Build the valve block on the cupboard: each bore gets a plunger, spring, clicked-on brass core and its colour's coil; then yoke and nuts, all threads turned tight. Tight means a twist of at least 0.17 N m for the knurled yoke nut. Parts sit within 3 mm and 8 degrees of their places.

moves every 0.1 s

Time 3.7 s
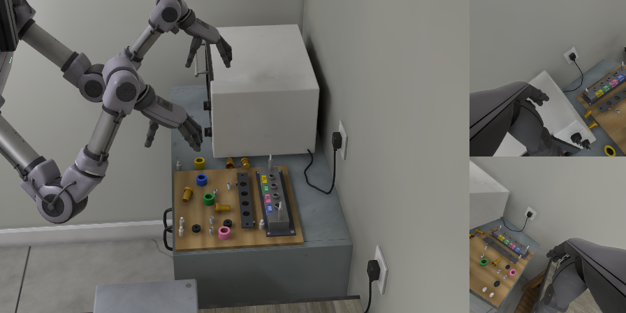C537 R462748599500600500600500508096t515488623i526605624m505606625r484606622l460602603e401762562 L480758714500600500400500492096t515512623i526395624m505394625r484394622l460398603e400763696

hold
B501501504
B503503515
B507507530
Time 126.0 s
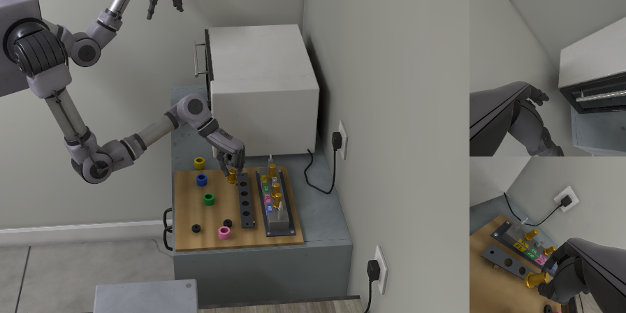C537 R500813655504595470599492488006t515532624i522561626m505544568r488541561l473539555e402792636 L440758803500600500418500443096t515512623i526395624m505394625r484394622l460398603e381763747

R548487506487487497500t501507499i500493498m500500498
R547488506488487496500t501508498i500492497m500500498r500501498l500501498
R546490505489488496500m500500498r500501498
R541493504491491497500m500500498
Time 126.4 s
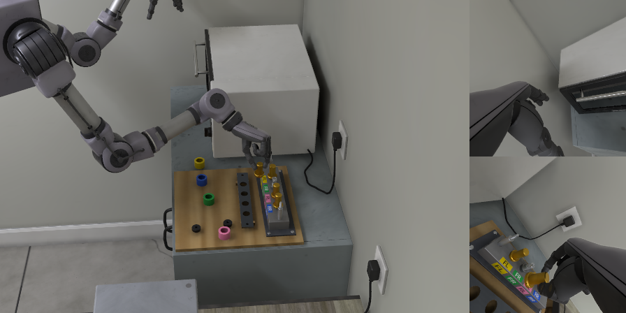C537 R520808656514588455599488506005t515532624i522561625m505544566r488542558l472540553e416787642 L440758803500600500418500443096t515512623i526395624m505394625r484394622l460398603e381763747

R533500503495494498500r500500499l500500499
R523506502498497498500
R512506501
hold
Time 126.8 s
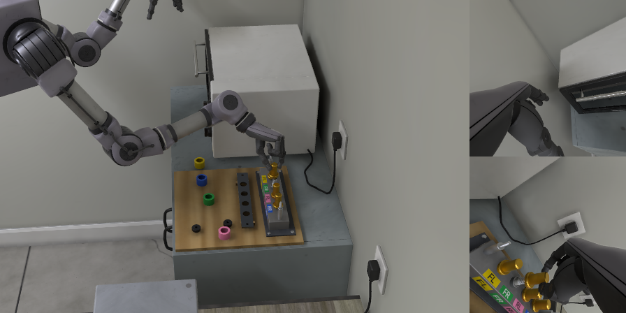C537 R528809657517587453599487511005t515532624i522561625m505544565r488542558l472539552e423783645 L440758803500600500418500443096t515512623i526395624m505394625r484394622l460398603e381763747

Rt501505499i499495499
Rt501504499i500496499m500500501r500500501l500500501
R499501500m500500502
R500502500498500498500r500499502l500499502
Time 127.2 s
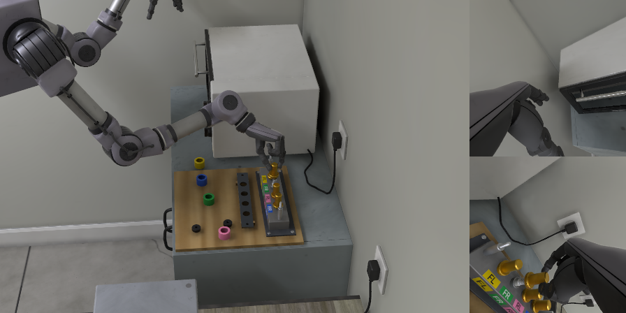C537 R528809657517587453598486511005t515532624i522561626m505544566r488542559l472539553e423783645 L440758803500600500418500443096t515512623i526395624m505394625r484394622l460398603e381763747

R500504500496500497500m500500502
R499505500496500498500
R499506500
R500506500
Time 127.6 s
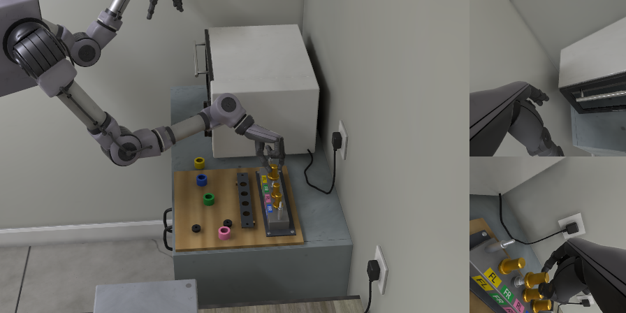C537 R528812657520584449598484511005t515532624i522561626m505544568r488541560l473538554e422784645 L440758803500600500418500443096t515512623i526395624m505394625r484394622l460398603e381763747

R500506499
R500506500
R500505500
R500504500
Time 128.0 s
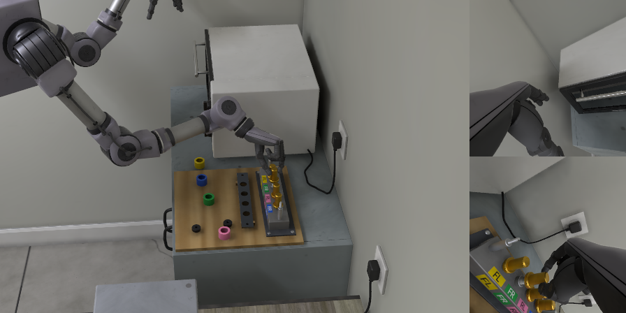C537 R528814657520584449598484511005t515532624i522561626m505544568r488541560l473538554e421784645 L440758803500600500418500443096t515512623i526395624m505394625r484394622l460398603e381763747

hold
hold
hold
R500504500
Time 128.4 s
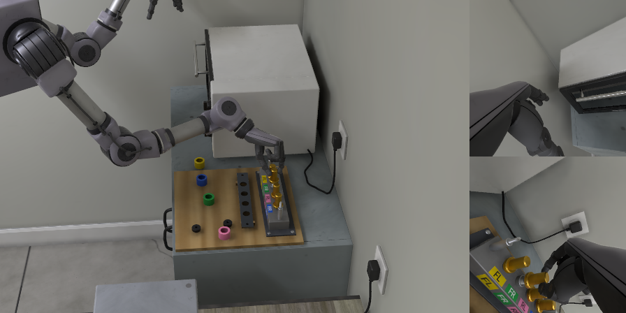C537 R528814657520584449598484511005t515532624i522561626m505544568r488541560l473538554e421784645 L440758803500600500418500443096t515512623i526395624m505394625r484394622l460398603e381763747

R500508500
R500510500
R500510500t501503499i500496499
R500507500t500501500i500499500
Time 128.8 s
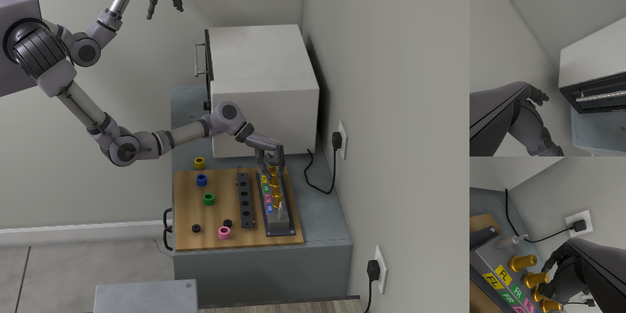C537 R528818657519584449598484511006t515532624i522561626m505544568r488541560l473538554e421784645 L440758803500600500418500443096t515512623i526395624m505394625r484394622l460398603e381763747

R500504500t500499500i500501500
hold
Rt500499500i500501500
Rt500499500i500501500
Rt500497500i500503500
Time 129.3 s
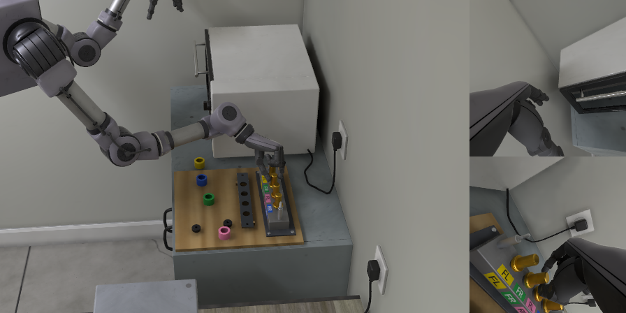C537 R528819657520584449598484511008t514530624i522563626m505544568r488541560l473538554e421784645 L440758803500600500418500443096t515512623i526395624m505394625r484394622l460398603e381763747

Rt500496500i500504500
Ri500503500m500500503r500499503l500499502
Rt501500500i500500499m500500505r500499504l500499504
R500500500502499501500t500498500i500502500m500500505r500499505
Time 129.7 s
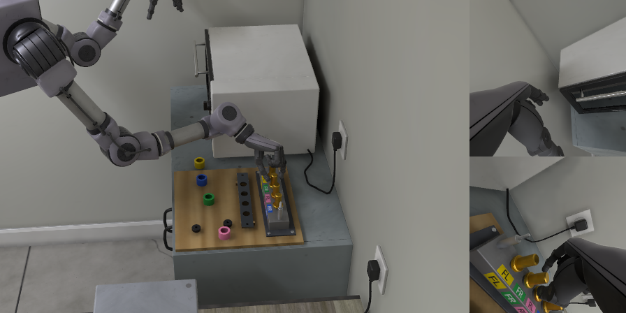C537 R528819657520584450598484511012t515527624i522566625m505544571r489540563l473537557e421784645 L440758803500600500418500443096t515512623i526395624m505394625r484394622l460398603e381763747

R500500500505498502500t500498500l500500503
R500500499509496504500m500500502r500500502
R501500499513495506500
R501501498514495507500
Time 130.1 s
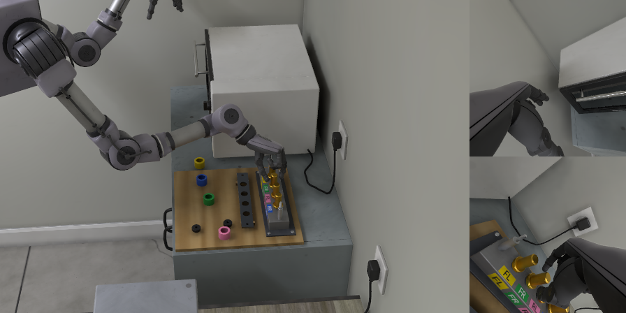C537 R528819657516591463598488515016t515525624i522568626m505544574r489540566l473538559e421784641 L440758803500600500418500443096t515512623i526395624m505394625r484394622l460398603e381763747

R502502498514495506500
R501503498514495507500
R501503497514495507500
R502504497514495507500
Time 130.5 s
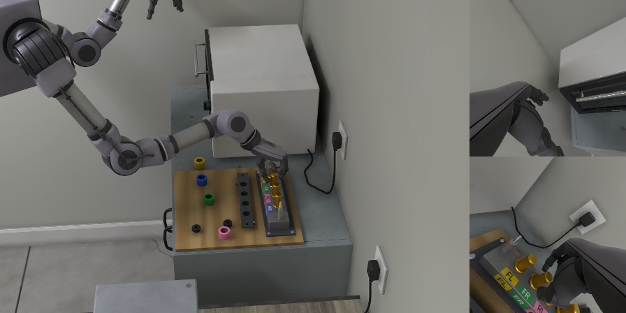C537 R528821657510598482598494520016t515525624i522568626m505544574r489540566l473538559e424783633 L440758803500600500418500443096t515512623i526395624m505394625r484394622l460398603e381763747

R501506498514495507500t501503500i500497500
R501505498513496508500t500506500i499494500
R501504498511496507500t500509500i499493500
R501503498507498504500t500505500i499494500
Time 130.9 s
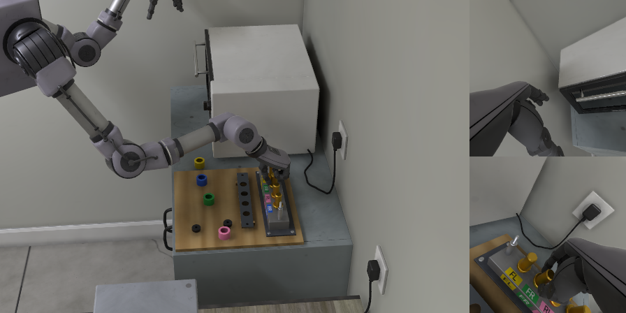C537 R529823657500600499597500526007t515531625i522562626m505544574r489540566l473538559e428780626 L440758803500600500418500443096t515512623i526395624m505394625r484394622l460398603e381763747

Rt500505500i499494500
R500501500t501504499i500494498
Rt501510497i499489496m500500498r500500498l500500498
Rt502517494i499484493m500500497r500500497
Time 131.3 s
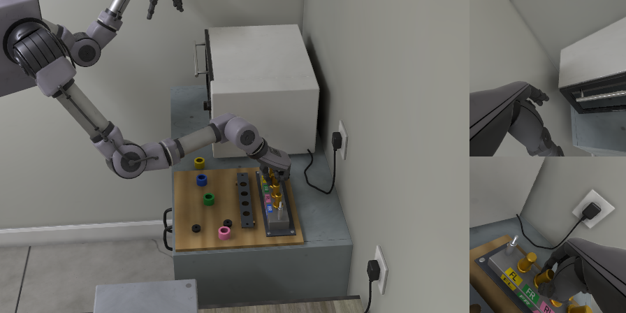C537 R529823657500600500597500525005t514532625i522560626m505544573r489540565l473538558e428780625 L440758803500600500418500443096t515512623i526395624m505394625r484394622l460398603e381763747

Ri499484493m500500497l500500497
Rt503518494i499482493m500500497r500500497
R500502500m500500497r500500497l500500498
R500504500m500500497l500500498
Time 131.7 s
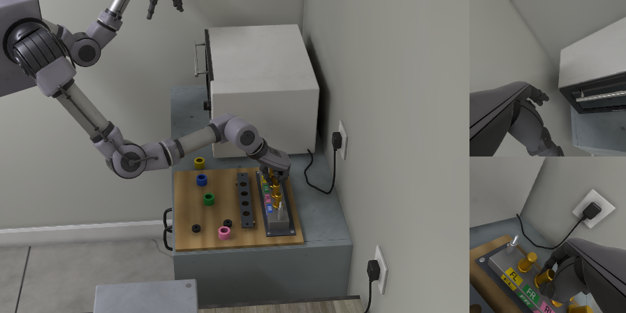C537 R529823657500600500597500525004t513533624i522559625m505544569r489540561l473538556e428780625 L440758803500600500418500443096t515512623i526395624m505394625r484394622l460398603e381763747

R499507499m500500497r500500497l500500498
R497509499
R496512499t505518494i499484494m500500497r500501497l500501498
R494515499
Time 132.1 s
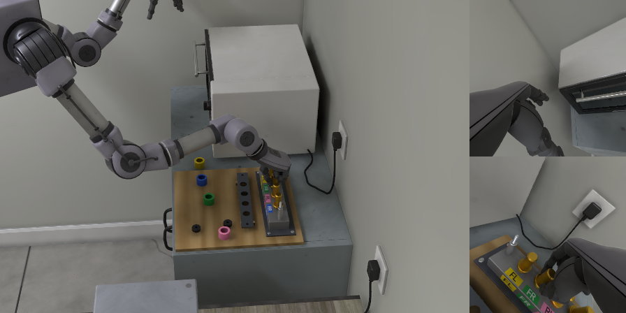C537 R529824657501600500597499526004t513532624i521559625m505544566r488541558l473538553e427780625 L441758803500600500418500443096t515512623i526395624m505394625r484394622l460398603e381763747

R493517498m500500497l500501498
R492520498t504518494i499483493m500501498r500501499
R491522498
R490524497m500501499r500501499l500501499
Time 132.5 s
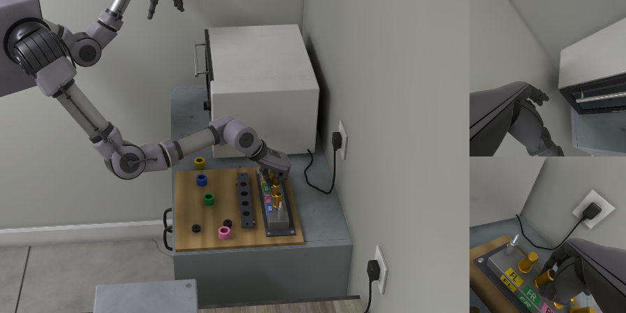C537 R529824657503600501597497526005t512531624i521558625m505545563r488542556l473539552e427780625 L441758803500600500418500443096t515512623i526395624m505394625r484394622l460398603e381763747

R489525497
R489523497
R492517498
R494510498
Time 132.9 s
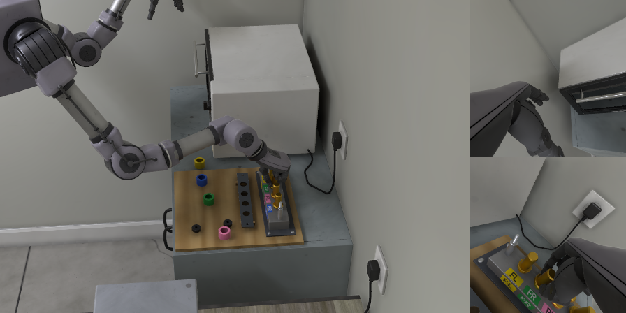C537 R529824657502600501597498526005t512531624i521558625m505545563r488542556l472540551e426780624 L441758803500600500418500443096t515512623i526395624m505394625r484394622l460398603e381764747

R496503498
R498498499
R499497499
hold
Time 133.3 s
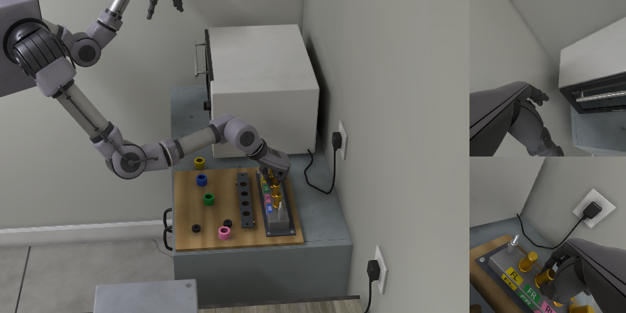C537 R529824657500600500597500525004t512533624i522560626m505545563r488542556l472540551e428780625 L440758803500600500418500443096t515512623i526395624m505394625r484394622l460398603e381764747

Rt504516495r500501500l500501500
hold
Rt503512497i499486495
R500499499t501504499i500495499l500499500
R500501499t500499500i500501500r500499500
hold
Rt500499500i500501500
hold
Rt500497500i500503500
Rt501496500i500505499m500499503r500499503l500499502
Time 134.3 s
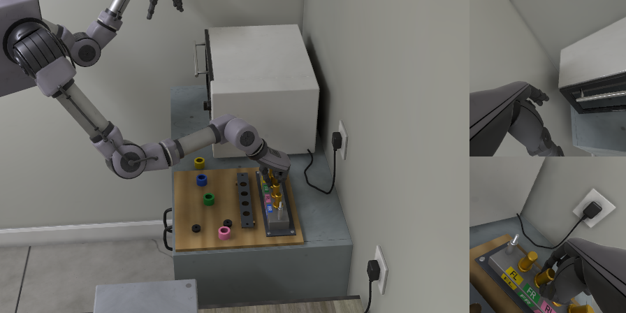C537 R529824657500600500597500525008t512530624i522563626m505545563r488542556l472539551e428780625 L440758803500600500418500443096t515512623i526395624m505394625r484394622l460398603e381763747

Rt502496500i501505499m500499506r500499505l500499504
Rt502498500i500503500r500498506l500499506
R500499500t502498500m500500506r500499506l500499505
R500492500t501495500i500503500m500500505r500499505l500499504
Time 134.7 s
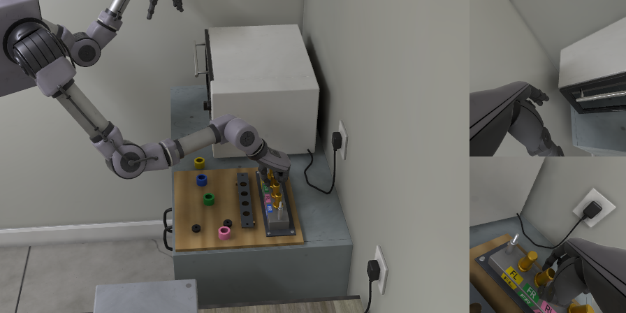C537 R528824656500600500597500525014t514527624i522567626m505544569r489540562l473538557e428780625 L440758803500600500418500443096t515512623i526395624m505394625r484394622l460398603e381763747

R500483500t501492500i501506500m500499505
R501475501t500490500i501510500r500500502l500500502
R500473501t500489500i501511500
R500481500t500488500i501511500
